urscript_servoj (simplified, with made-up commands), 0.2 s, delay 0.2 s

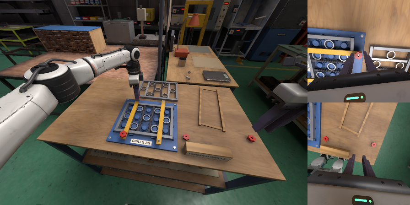R joints 79 76 -58 119 -82 110 43, 360 -361 1025, 0 0 -100, 0 -100 0, 28. L joints 90 8 -95 39 94 -87 128, 626 129 909, 0 0 -100, 99 13 0, 38. Torso joints 362. Base. Head 3 45. Camera 151 4 1334, 71 4 -70, 5 -100 0
right: servoj([1.3703, 1.3315, -1.0053, 2.0696, -1.4293, 1.9169, 0.7478])
right: rq_move(200)
left: servoj([1.5664, 0.1454, -1.6533, 0.6874, 1.6345, -1.5174, 2.2374])
left: rq_move(180)
set_torso([0.362])
set_base([0.000, 0.000, 0.0000])
set_head([0.0515, 0.7805])

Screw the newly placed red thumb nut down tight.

right: servoj([1.3710, 1.3302, -1.0050, 2.0679, -1.4293, 1.9178, 0.7477])
left: servoj([1.5661, 0.1408, -1.6526, 0.6763, 1.6374, -1.5185, 2.2722])
left: rq_move(255)
set_base([0.000, 0.000, 0.0002])
